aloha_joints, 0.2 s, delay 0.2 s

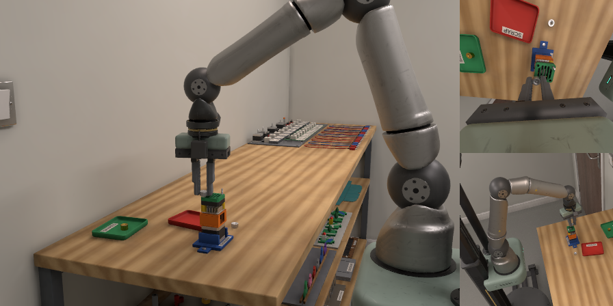R joints 4 13 15 112 -4 55 92, 474 70 128, 0 0 -100, -98 -20 0, 17. Torso joints 433. Camera 59 998 414, 35 -92 -20, -93 -36 0
[0.072, 0.232, 0.265, 1.951, -0.074, 0.967, 1.600, 0.15, 0.433]

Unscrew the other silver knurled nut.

[0.169, 0.239, 0.378, 1.951, -0.106, 0.969, 0.735, 0.00, 0.433]
